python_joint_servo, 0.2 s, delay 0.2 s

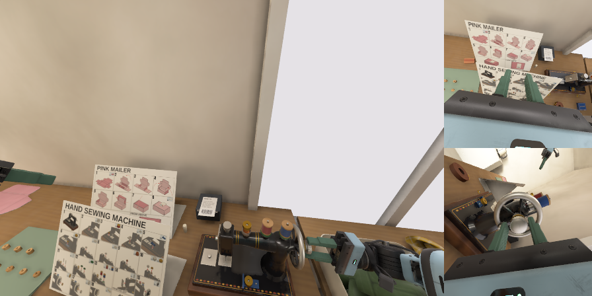R joints 71 71 -100 94 9 61 148, 384 -259 994, 13 99 0, 17 -3 99, 42. L joints 55 109 -22 128 -77 59 19, 374 413 1255, 67 -15 -73, -23 -97 0, 30. Torso joints 509. Base. Camera 116 2 1464, 89 2 -45, 2 -100 0
right.servo_j([1.235, 1.241, -1.747, 1.647, 0.162, 1.070, 2.575])
right.gripper.move(0.042)
left.servo_j([0.957, 1.911, -0.389, 2.240, -1.342, 1.023, 0.326])
left.gripper.move(0.030)
torso.move(0.509)
base.move(0.000, 0.000, 0.000)

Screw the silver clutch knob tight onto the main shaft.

right.servo_j([1.134, 1.241, -1.620, 1.641, 0.119, 1.075, 2.009])
